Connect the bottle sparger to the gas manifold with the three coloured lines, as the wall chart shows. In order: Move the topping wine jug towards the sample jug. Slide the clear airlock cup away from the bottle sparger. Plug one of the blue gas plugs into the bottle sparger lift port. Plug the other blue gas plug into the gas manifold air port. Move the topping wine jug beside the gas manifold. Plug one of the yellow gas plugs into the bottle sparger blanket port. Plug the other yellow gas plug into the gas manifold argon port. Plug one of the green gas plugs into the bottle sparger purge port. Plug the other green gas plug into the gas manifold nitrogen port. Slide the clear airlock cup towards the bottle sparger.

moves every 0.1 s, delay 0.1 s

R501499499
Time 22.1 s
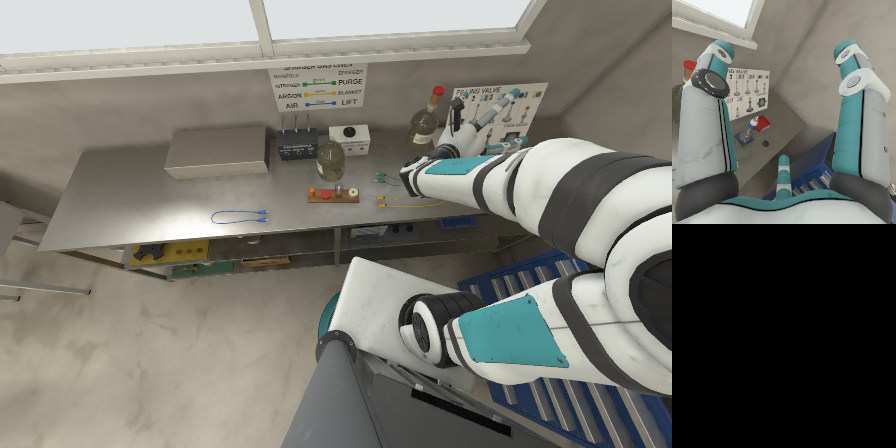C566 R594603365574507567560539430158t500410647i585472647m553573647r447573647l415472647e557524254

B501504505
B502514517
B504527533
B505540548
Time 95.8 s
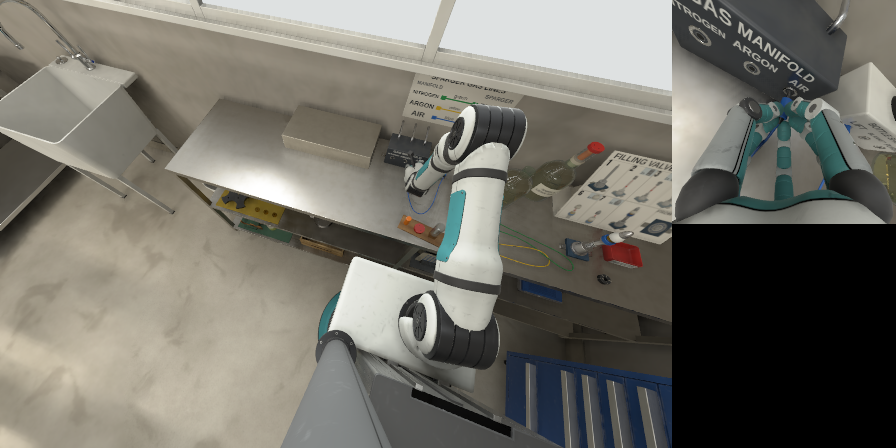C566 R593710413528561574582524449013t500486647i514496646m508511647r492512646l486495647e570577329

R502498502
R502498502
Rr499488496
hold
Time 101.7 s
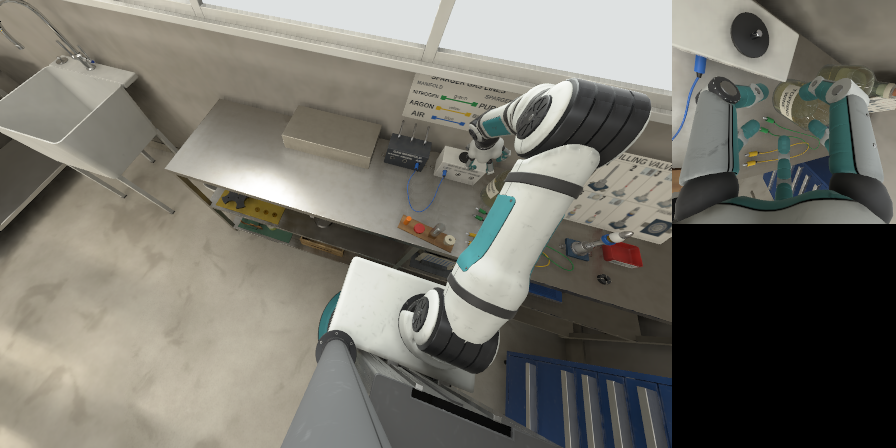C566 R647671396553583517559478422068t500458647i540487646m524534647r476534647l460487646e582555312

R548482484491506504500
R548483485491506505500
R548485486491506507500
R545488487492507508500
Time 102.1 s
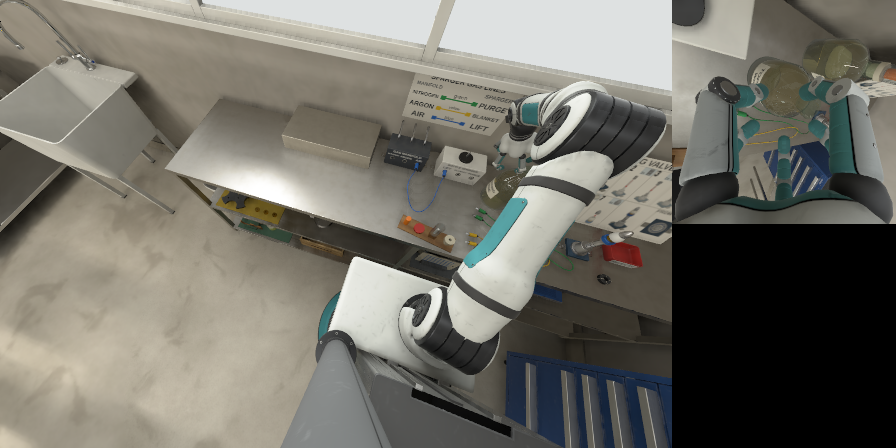C566 R667664390548588502554472420068t500458647i540487646m524534647r476534647l460487646e591559311

R539492488493507509500
R531498490494507509500
R521501493496505508500
hold
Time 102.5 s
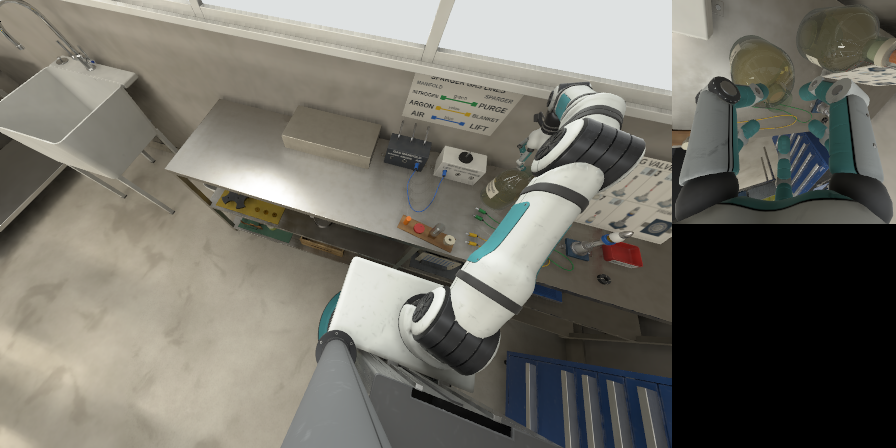C566 R682662386535593488550471418068t500458647i540487646m524534647r476534647l460487646e602572313

hold
hold
hold
hold
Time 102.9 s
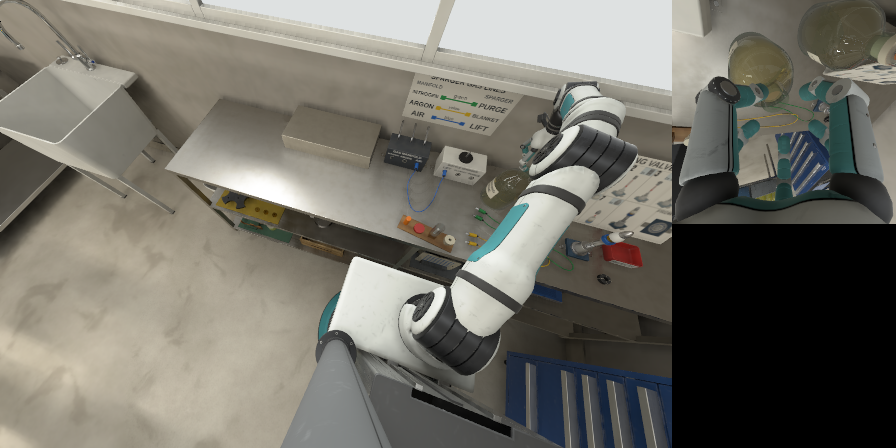C566 R683662386533593487550471418068t500458647i540487646m524534647r476534647l460487646e605576314

R500506500
R500514500
R500522500
R499525500
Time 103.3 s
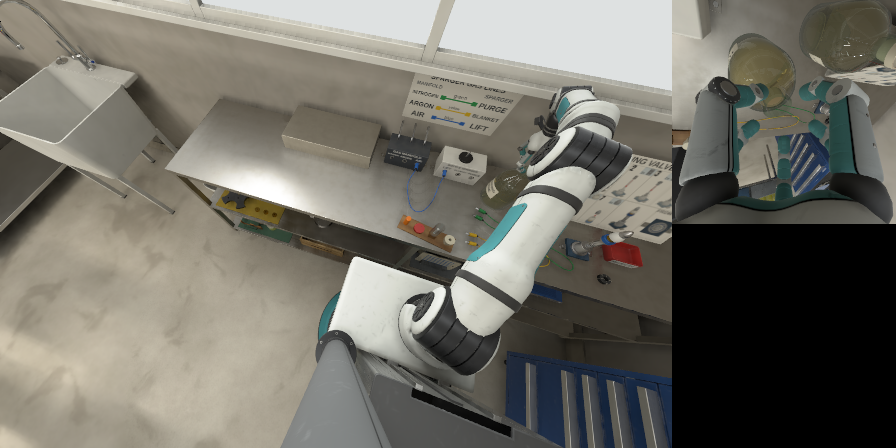C566 R683666386533593487550471418068t500458647i540487646m524534647r476534647l460487646e605578315

R499522499
R499515499
R500507499
R500501499
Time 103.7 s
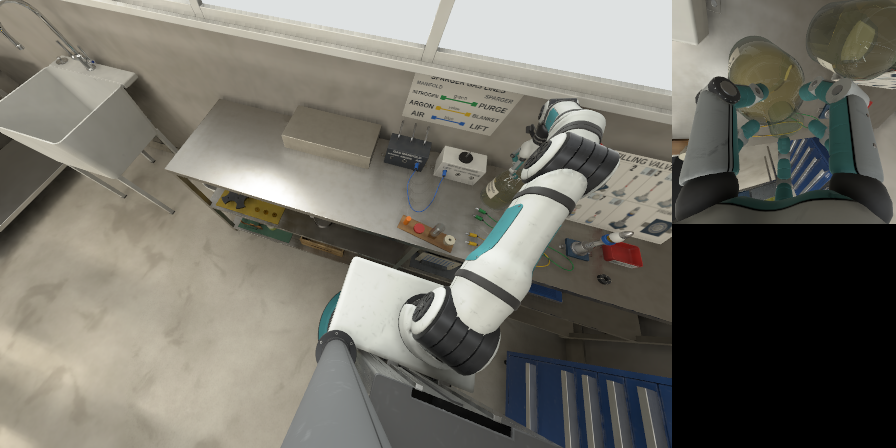C566 R683675386533593487549471418068t500458647i540487646m524534647r476534647l460487646e606582316

hold
Rt500502500i499500500m499499500r501499500l501500500
Rt500506500i496502500m497496500r503496500l504501500
R499499499t500509500i492503500m495493500r505493500l508502500
Rt500511500i490503500m494491500r506491500l510503500
